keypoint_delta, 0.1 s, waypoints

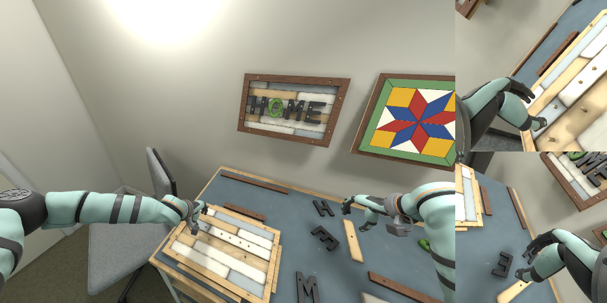R 371 414 275, 0 100 0, -17 0 99, 41, tips 13 12 105, 18 66 106, 3 67 105. L -107 553 373, 2 100 5, -43 5 -90, 41, tips 13 -12 105, 18 -66 105, 3 -66 106. Base. Head 0 27. Camera 620, 0 54 84, 100 0 0

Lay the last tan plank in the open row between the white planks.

R501501500499499496498499505t500500500i500500500m500500500 L502495505495497486499502494t500500500i500500500 B500500500 E500500
